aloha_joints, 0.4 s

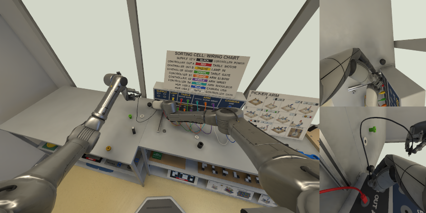R joints 60 27 -88 67 -1 -20 25, 800 -12 865, 73 -15 -67, 20 98 0, 0, tips 17 41 133, 18 61 135, 7 49 68, -12 47 60. L joints 46 21 -15 79 48 -90 131, 789 135 996, 30 -86 -42, -7 -46 89, 0, tips 17 -39 135, 17 -60 135, 7 -48 67, -11 -47 60. Torso joints 798. Base. Camera 137 -2 1501, 72 -3 -69, -3 -100 0
[0.811, 0.362, -0.268, 1.380, 0.846, -1.570, 2.280, 0.00, 0.017, -0.039, 0.135, 0.017, -0.060, 0.135, 0.007, -0.048, 0.067, -0.011, -0.047, 0.060, 1.050, 0.474, -1.536, 1.170, -0.023, -0.345, 0.428, 0.00, 0.017, 0.041, 0.133, 0.018, 0.061, 0.135, 0.007, 0.049, 0.068, -0.012, 0.047, 0.060, 0.798, 0.000, 0.000, 0.000]

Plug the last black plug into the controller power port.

[0.813, 0.362, -0.268, 1.375, 0.847, -1.568, 2.279, 0.00, 0.020, -0.054, 0.130, 0.020, -0.045, 0.129, 0.007, -0.048, 0.067, -0.011, -0.047, 0.060, 1.065, 0.485, -1.556, 1.120, -0.013, -0.215, 0.385, 0.00, 0.021, 0.071, 0.119, 0.023, 0.031, 0.119, 0.007, 0.049, 0.068, -0.012, 0.047, 0.060, 0.798, 0.000, 0.000, 0.000]
